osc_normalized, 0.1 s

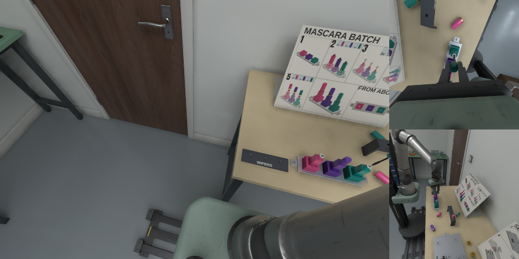R 330 -275 1029, 0 0 -100, -94 -35 0, 17. Base. Camera -1 169 1458, 51 14 -85, 27 -96 0

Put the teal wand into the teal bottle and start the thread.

[-0.001, 0.001, -0.063, 0.000, 0.000, 0.000, 0.79, 0.000, 0.000, 0.000]
